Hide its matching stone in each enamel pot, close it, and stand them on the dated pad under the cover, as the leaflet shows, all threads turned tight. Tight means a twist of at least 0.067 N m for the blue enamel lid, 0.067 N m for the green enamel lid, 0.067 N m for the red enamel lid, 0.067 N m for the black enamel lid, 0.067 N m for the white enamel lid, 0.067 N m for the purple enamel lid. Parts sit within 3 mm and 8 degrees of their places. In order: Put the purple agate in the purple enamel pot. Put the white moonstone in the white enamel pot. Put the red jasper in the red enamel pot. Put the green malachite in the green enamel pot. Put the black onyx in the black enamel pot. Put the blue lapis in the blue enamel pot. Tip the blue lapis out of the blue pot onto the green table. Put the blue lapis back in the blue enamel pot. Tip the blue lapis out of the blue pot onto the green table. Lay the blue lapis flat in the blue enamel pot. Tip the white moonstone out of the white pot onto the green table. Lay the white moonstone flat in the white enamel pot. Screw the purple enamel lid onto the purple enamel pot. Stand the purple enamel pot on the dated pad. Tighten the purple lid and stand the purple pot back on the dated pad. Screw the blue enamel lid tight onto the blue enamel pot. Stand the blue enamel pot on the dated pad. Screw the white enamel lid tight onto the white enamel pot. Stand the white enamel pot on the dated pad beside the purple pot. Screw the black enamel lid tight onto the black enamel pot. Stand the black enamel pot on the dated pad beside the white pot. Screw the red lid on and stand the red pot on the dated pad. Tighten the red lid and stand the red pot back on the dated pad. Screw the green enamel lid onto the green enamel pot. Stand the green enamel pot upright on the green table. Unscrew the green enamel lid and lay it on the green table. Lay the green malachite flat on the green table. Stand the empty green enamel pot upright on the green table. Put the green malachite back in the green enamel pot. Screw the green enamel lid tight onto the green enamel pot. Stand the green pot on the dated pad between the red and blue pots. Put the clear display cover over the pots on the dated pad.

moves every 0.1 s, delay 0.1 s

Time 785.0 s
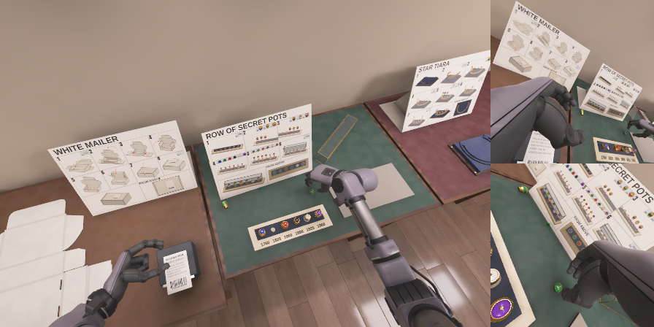C560 R566700343505600504428501569027t515526624i522568625m505568625r489540566l473538559e590645246 L441659272583543535547477415048t515484624i523422626m505422625r489460566l473463559e430642154 E483560

R500475500
R500485500
R500493500
hold
hold
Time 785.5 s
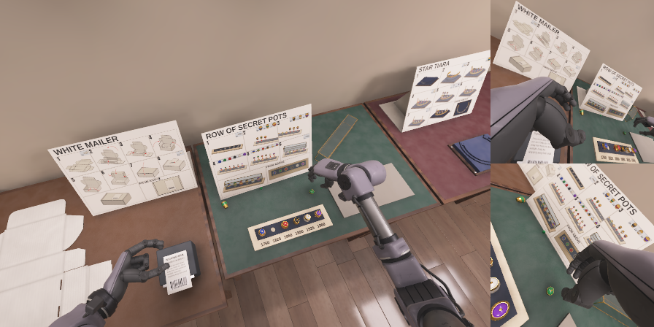C560 R566691342505600503427501569027t515526624i522568626m505568625r489540566l473538559e595643246 L441659272583543535547477415048t515484624i523422626m505422625r489460566l473463559e430642154 E483560

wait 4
Rt500496501i501506501m500496498
Rt500484502i502518502m500484486
Rt500472501i503527501m500479470
Rt500468498i503526498m500482459
Rt500477497i502519497m500492467
Rm500497484
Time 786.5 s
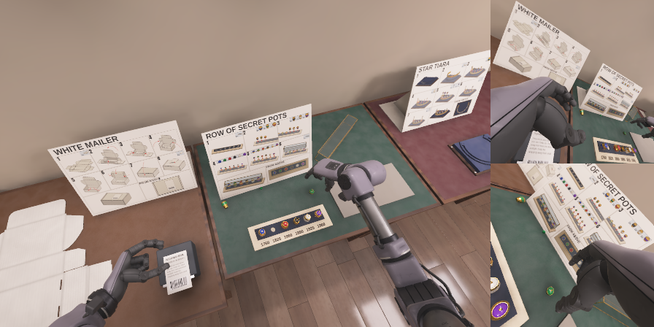C560 R566691343505600503427501569056t515499625i525595627m505545594r489540566l473538559e595643246 L441659272583543535547477415048t515484624i523422626m505422625r489460566l473463559e430642154 E483560

Rm500499494
Rm500500497
R499500500500499500500t500501500i500495501m500501497
R495501500501496499500t500505501i499492501
R491501501503492499500t500508501i499490500
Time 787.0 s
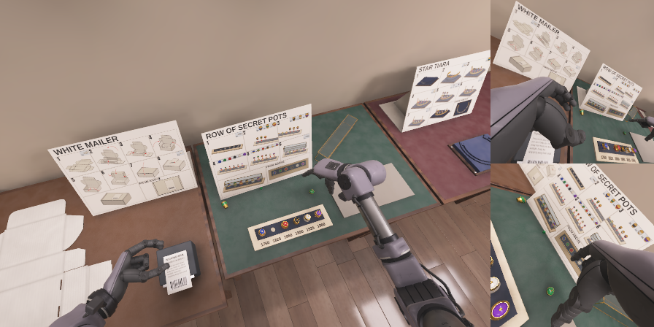C560 R566691342505600503427501568069t515489623i526601625m505543574r489540566l473538559e595643246 L441659272583543535547477415048t515484624i523422626m505422625r489460566l473463559e430642154 E483560

R488502501504489499500t500510501i499491500
R486503501504487498500t500510500i499490496
R484503500505486498500t500510496i499490492
R482503500506486498500t500511491i499490488
R480504500507485498500t500510487i499491488
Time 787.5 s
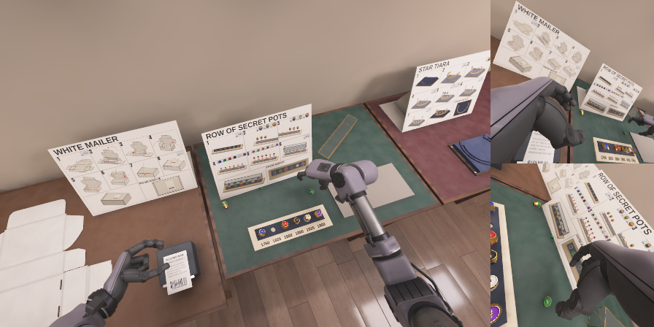C560 R559692343506599512414499551043t515505622i524583619m505544574r489540566l473538559e590645247 L441659272583543535547477415048t515484624i523422626m505422625r489460566l473463559e430642154 E483560

R479506501507485498500t500510488i499491493
R477507501507484499500t500510493i499491497
R477508501507484499500t500510497i499490499
R475509500508484499500i499495499
R473510500509484499500i500495500
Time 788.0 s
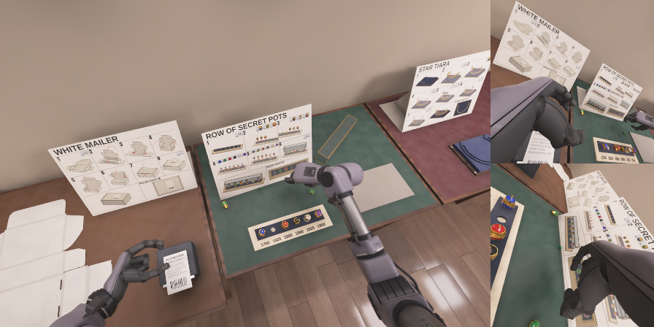C560 R547696344504596526403497525019t515522609i523568610m505544574r489540566l473538559e582647248 L441659272583543535547477415048t515484624i523422626m505422625r489460566l473463559e430642154 E483560

R473511500509484499500
R474511501509485499500t500501500
R475512501509486500500t500502500
R475512500509486500500t500503500
R476512499509487500500t500500499i500499499
